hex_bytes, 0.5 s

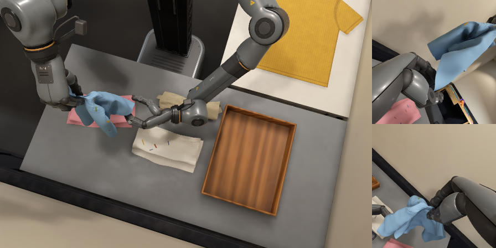R -269 654 201, 10 99 -1, -5 -1 -100, 0, tips 16 36 124, 24 53 125, 6 51 126, -13 48 121. L -181 872 244, -82 -8 57, 57 0 82, 28, tips 17 -23 123, 25 -67 125, 6 -68 124, -14 -66 121. Base. Camera 1165, 0 98 20, 100 0 0

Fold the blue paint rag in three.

800800800800800800FFF800800800800800800800800800800800800800800800800800800E068017B78017EA86980180086580180B879801800800800
